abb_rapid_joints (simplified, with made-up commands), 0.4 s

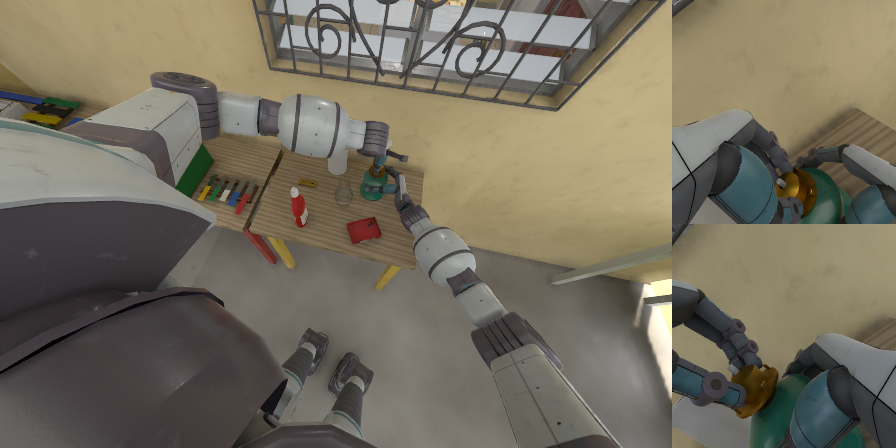R joints 49 13 -66 62 10 7 109, 726 205 83, 3 96 -27, 100 -4 -2, 97, tips 20 -6 154, 30 113 154, 6 111 154. L joints 76 47 -88 100 28 -65 82, 721 208 163, 0 1 -100, -98 -20 0, 28, tips 26 -34 152, 32 -85 154, 9 -81 153. Torso joints 528. Base. Camera 132 33 834, 39 24 -89, 52 -85 0
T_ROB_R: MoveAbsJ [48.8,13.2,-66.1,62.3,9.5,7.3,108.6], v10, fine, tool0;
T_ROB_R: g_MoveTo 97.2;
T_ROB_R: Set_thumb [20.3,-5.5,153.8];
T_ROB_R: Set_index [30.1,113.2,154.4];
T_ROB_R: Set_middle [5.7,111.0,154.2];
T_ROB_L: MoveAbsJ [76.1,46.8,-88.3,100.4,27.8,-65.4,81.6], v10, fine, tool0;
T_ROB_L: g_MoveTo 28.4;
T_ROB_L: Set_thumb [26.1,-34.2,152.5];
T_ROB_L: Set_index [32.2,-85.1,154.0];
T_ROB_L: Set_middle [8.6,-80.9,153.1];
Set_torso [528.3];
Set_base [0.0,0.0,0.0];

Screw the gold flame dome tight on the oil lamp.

T_ROB_R: MoveAbsJ [49.0,13.3,-66.6,62.0,9.6,8.0,108.8], v10, fine, tool0;
T_ROB_R: g_MoveTo 82.2;
T_ROB_R: Set_thumb [21.3,30.3,156.8];
T_ROB_R: Set_index [30.1,81.3,152.4];
T_ROB_R: Set_middle [6.6,93.8,152.1];
T_ROB_L: MoveAbsJ [76.0,46.6,-88.1,100.5,27.7,-66.2,82.3], v10, fine, tool0;
T_ROB_L: g_MoveTo 29.4;
T_ROB_L: Set_thumb [25.5,-34.0,152.5];
T_ROB_L: Set_index [32.2,-86.3,154.0];
T_ROB_L: Set_middle [8.7,-81.9,153.1];
Set_base [-0.1,0.0,0.0];
